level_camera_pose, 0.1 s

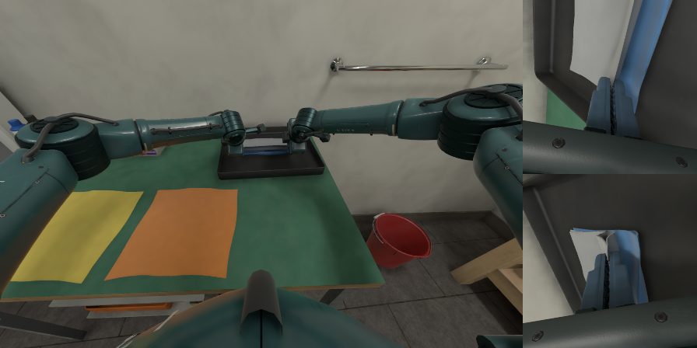R 112 361 580, -5 75 66, 7 67 -74, 2. L -89 360 563, -5 74 67, 5 67 -74, 2. Base. Head 0 41. Camera 400, 0 66 75, 100 0 0
R528590395495575566507567426002 L478590391495574567505567426002 B500500500 E500500

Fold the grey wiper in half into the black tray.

R529591394496575566506566425000 L477591390494575566505567426000
